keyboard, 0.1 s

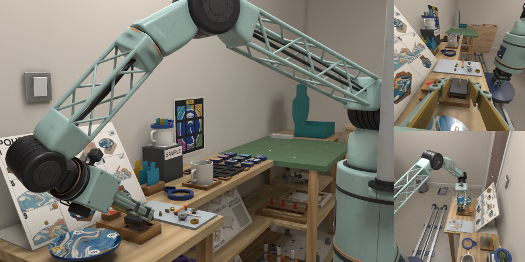R -161 337 922, 41 54 73, 85 7 -53, 55. Camera 1212, 0 14 99, 100 1 0

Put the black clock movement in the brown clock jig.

> x11
